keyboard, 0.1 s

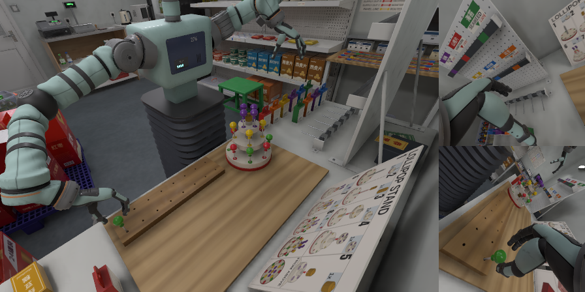R -315 463 330, 15 98 -13, 85 -7 52, 38, tips 13 14 105, 18 64 105, 4 65 105. L 233 220 804, 0 100 0, -96 0 28, 81, tips 13 10 103, 18 -89 104, 3 -90 105. Base. Camera 577, -4 61 79, 100 7 0

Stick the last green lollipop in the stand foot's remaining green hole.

R> f5 x10 thumb 0 1 -1
